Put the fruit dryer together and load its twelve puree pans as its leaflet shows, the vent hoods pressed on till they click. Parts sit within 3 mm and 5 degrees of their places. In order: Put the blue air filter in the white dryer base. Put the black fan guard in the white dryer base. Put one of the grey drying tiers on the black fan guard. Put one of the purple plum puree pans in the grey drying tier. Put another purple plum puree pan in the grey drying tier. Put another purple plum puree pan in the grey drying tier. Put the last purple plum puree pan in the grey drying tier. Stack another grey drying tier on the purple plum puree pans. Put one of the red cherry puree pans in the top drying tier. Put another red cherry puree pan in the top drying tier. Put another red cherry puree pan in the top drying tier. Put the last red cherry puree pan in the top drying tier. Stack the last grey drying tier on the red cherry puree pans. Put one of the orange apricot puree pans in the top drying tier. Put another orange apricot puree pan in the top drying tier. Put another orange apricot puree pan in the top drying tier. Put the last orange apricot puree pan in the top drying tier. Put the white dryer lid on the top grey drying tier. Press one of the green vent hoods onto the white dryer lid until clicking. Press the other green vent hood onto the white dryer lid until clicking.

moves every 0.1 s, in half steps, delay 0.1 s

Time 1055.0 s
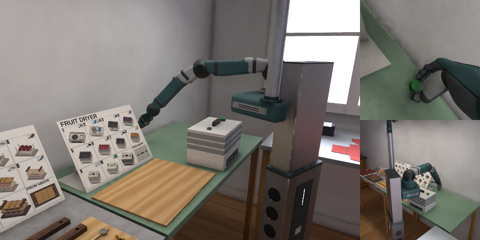C515 R438633614498600501406497533036t516520624i524572625m506571625e530523585

Rt500504500i500495500m500495500
Rt500505500i500495500m500495500
Rt500502500i500499500m500499500
Rt500507498i500498499m500498499
Rt501512497i499496499m500496498
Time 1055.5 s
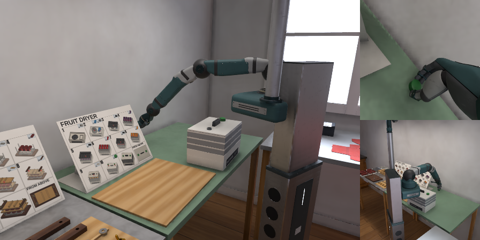C515 R438633614498600501406497533029t515523625i524567626m506567626e530523585

Rt501513497
Ri499493499m500494498
Ri499493498
hold
hold
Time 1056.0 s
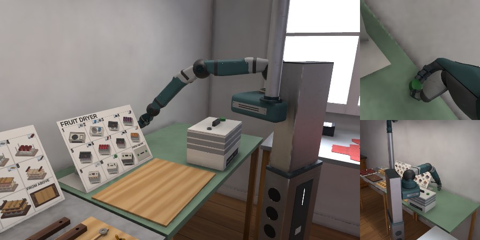C515 R438633614498600501406497533027t516524624i524567626m506566625e530523585

R502488500
R504472500
R508448501
R520434498500502500500
R545422496
